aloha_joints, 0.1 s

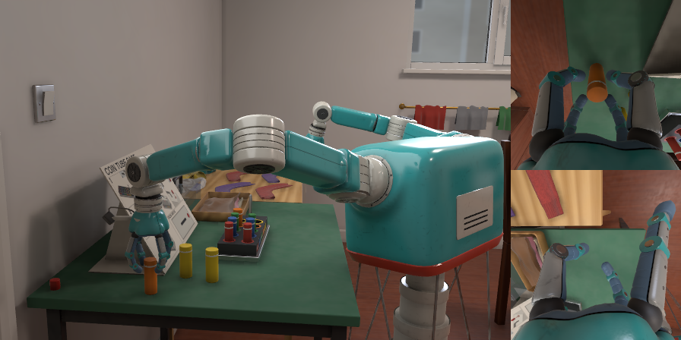R joints 93 47 -64 73 84 -90 -130, 619 -205 151, 25 4 -97, -97 9 -24, 31, tips 0 -22 123, 90 0 114, 0 22 123, -96 0 108. L joints 77 119 -91 96 -69 73 -8, 303 650 68, 0 -1 -100, 100 6 0, 43, tips 0 29 123, 29 0 123, 0 -28 123, -29 0 123. Torso joints 308. Base. Camera -619 1163 481, 73 -65 -19, -66 -75 1
[1.337, 2.080, -1.595, 1.670, -1.213, 1.266, -0.138, 0.34, 0.000, 0.029, 0.123, 0.029, 0.000, 0.123, 0.000, -0.028, 0.123, -0.029, 0.000, 0.123, 1.618, 0.826, -1.111, 1.278, 1.473, -1.563, -2.269, 0.24, 0.000, -0.022, 0.123, 0.090, 0.000, 0.114, 0.000, 0.022, 0.123, -0.096, 0.000, 0.108, 0.308, 0.000, 0.000, 0.000]

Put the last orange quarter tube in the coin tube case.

[1.337, 2.080, -1.594, 1.670, -1.213, 1.267, -0.138, 0.30, 0.000, 0.024, 0.123, 0.025, 0.000, 0.123, 0.000, -0.024, 0.123, -0.024, 0.000, 0.123, 1.618, 0.826, -1.111, 1.278, 1.472, -1.563, -2.269, 0.24, 0.000, -0.022, 0.123, 0.094, 0.000, 0.111, 0.000, 0.022, 0.123, -0.096, 0.000, 0.109, 0.308, 0.000, 0.000, 0.000]
